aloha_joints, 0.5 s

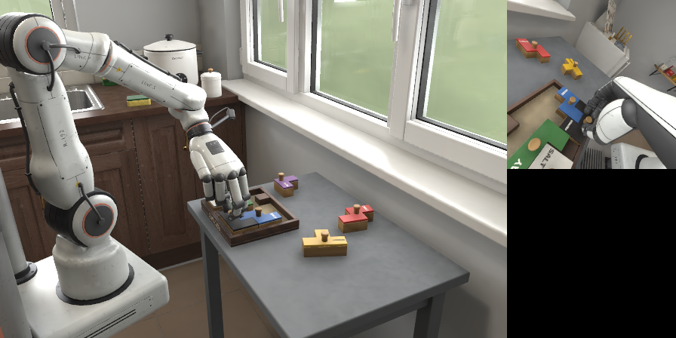R joints -8 -12 135 -66 89 100, 388 -104 71, 2 -5 -100, -20 -98 5, 22, tips 21 44 177, 34 88 178, 9 88 178, -14 59 86, -31 57 78. Torso joints 330. Camera -263 -865 616, 64 66 -40, 71 -70 -3
[-0.133, -0.206, 2.351, -1.146, 1.560, 1.749, 0.16, 0.021, 0.044, 0.177, 0.034, 0.088, 0.178, 0.009, 0.088, 0.178, -0.014, 0.059, 0.086, -0.031, 0.057, 0.078, 0.330]

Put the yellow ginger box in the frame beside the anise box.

[0.014, -0.173, 2.245, -1.155, 1.569, 1.634, 0.26, 0.021, 0.038, 0.177, 0.034, 0.095, 0.178, 0.009, 0.094, 0.178, -0.014, 0.057, 0.094, -0.030, 0.056, 0.084, 0.330]
